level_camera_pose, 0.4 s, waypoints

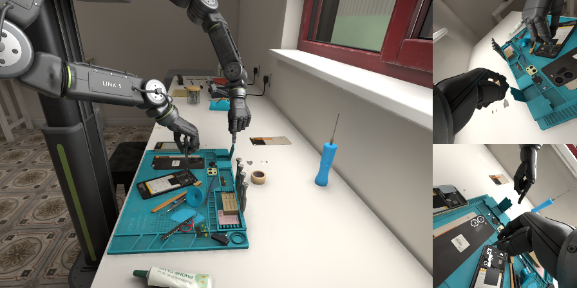R -84 349 642, -4 100 -1, 96 4 29, 3, tips 12 32 104, 20 47 106, 5 48 105, -8 34 52, -18 34 47. L 65 338 743, -6 100 0, -19 -1 98, 0, tips 28 -65 79, 24 -89 104, 5 -33 54, -8 -32 49, -18 -31 46. Base. Camera 1180, 1 45 89, 100 -2 0
R479587410496600499596504529003t500500500i500500500m500500500r500500500l500500500 L516584436494600500481499598000t500500500i500500500m500500500r500500500l500500500 B500500500

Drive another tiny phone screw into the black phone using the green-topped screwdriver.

R479587411496600499596504529000t501504499i500498500m500499500 Li500497498
